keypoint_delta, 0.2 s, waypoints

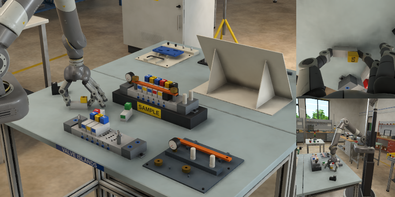R -318 903 1945, 0 100 0, 100 0 -6, 68, tips 0 -49 176, 30 106 171, 0 42 178, -30 106 171. Base. Camera 938, -1 42 91, 100 2 0

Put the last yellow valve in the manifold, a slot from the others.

R500497500515499499485499501t500519497i500494504m500472493r500493504 B500500500
